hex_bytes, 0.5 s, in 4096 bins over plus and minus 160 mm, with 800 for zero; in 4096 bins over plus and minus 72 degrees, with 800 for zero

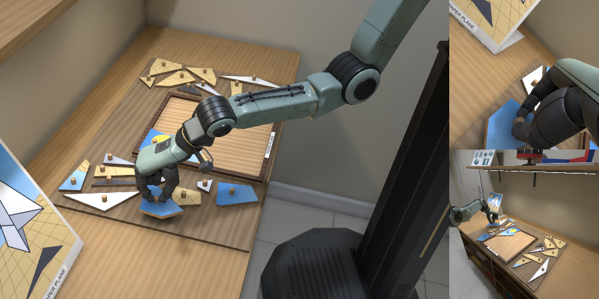R -91 832 808, 0 100 0, -100 0 3, 0, tips 20 41 148, 22 68 150, 8 52 83, -14 49 74. Base. Camera 895, 5 64 77, 100 -8 0

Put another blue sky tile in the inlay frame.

28B8236987F67FE84EFF88008008008008008008008008008008077EB800800800
